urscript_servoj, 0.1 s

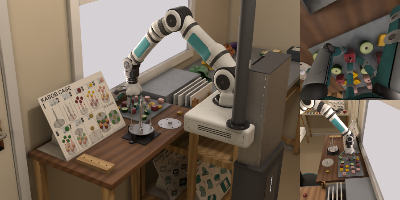R joints 9 48 90 0 41 67, 640 -93 897, 0 0 -100, 24 -97 0, 36, tips 0 -26 146, 113 -36 129, 15 21 147, -15 21 147, -110 -35 132. Torso joints 754. Base. Camera -640 1687 1918, 50 -76 -41, -84 -55 0
servoj([0.1612, 0.8442, 1.5738, 0.0013, 0.7242, 1.1655])
rq_move(197)
set_thumb([0.000, -0.026, 0.146])
set_index([0.113, -0.036, 0.129])
set_middle([0.015, 0.021, 0.147])
set_ring([-0.015, 0.021, 0.147])
set_little([-0.110, -0.035, 0.132])
set_torso([0.754])
set_base([0.000, 0.000, 0.0000])

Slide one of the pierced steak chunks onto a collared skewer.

rq_move(213)
set_thumb([0.000, -0.021, 0.146])
set_middle([0.011, 0.016, 0.147])
set_ring([-0.012, 0.016, 0.147])
set_little([-0.114, -0.037, 0.128])
